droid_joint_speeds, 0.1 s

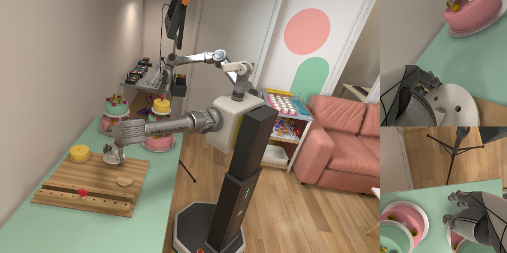R joints 110 40 -117 65 -23 56 -66, 734 25 341, 8 91 -41, -4 -41 -91, 45, tips 26 88 116, 35 145 115, 6 155 121, -23 146 116. L joints 27 98 -56 109 -126 29 -127, 485 493 50, 0 0 -100, -100 -9 0, 104, tips 8 18 129, 25 -119 131, 7 -121 131, -11 -119 129. Torso joints 728. Base. Camera -584 1141 1027, 55 -67 -50, -71 -69 15

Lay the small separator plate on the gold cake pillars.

[0.00, -0.01, 0.00, -0.01, 0.00, 0.01, 0.00, 0.57, 0.000, 0.000, 0.000, 0.000, 0.000, 0.000, 0.000, 0.000, 0.000, 0.000, 0.000, 0.000, 0.37, -0.09, 0.13, 0.00, 0.40, 0.46, -0.28, 0.00, 0.000, 0.000, 0.000, 0.000, 0.000, 0.000, 0.000, 0.000, 0.000, 0.000, 0.000, 0.000, 0.000, 0.000, 0.000, 0.00]
